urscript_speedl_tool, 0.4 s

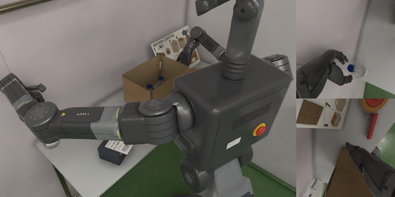R 115 724 1162, -85 29 -43, 26 96 13, 28, tips 55 104 74, 27 141 100, 4 154 102, -18 145 97, -40 123 85. L -502 729 793, 0 99 -14, 3 -14 -99, 47, tips 15 -16 124, 24 -78 126, 6 -78 125, -10 -41 66, -22 -39 60. Base. Camera 1705, -1 64 77, 100 2 0

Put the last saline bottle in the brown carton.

speedl(in_tool([0.000, 0.000, 0.000, 0.00, 0.00, 0.00]), a=5) # right
rq_move(179) # right
set_thumb([0.000, 0.000, 0.000]) # right
set_index([-0.001, 0.000, 0.000]) # right
set_middle([0.000, 0.000, 0.000]) # right
set_ring([0.000, 0.000, 0.000]) # right
set_little([0.000, 0.000, 0.000]) # right
speedl(in_tool([0.006, -0.003, -0.001, 0.00, 0.00, 0.00]), a=5) # left
rq_move(129) # left
set_thumb([0.000, 0.000, 0.000]) # left
set_index([0.000, 0.000, 0.000]) # left
set_middle([0.000, 0.000, 0.000]) # left
set_ring([0.000, 0.000, 0.000]) # left
set_little([0.000, 0.000, 0.000]) # left
set_base([0.000, 0.000, 0.000])
